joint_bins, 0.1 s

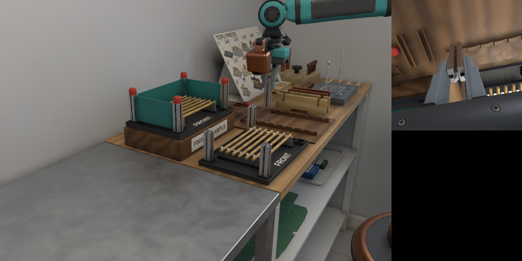R joints -32 -2 98 0 84 -70, 555 301 143, 0 -1 -100, -98 -20 0, 19. Base. Camera -117 1295 439, 67 -65 -36, -70 -71 -1

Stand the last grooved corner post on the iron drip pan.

121 124 132 128 127 136 1 128 128 128
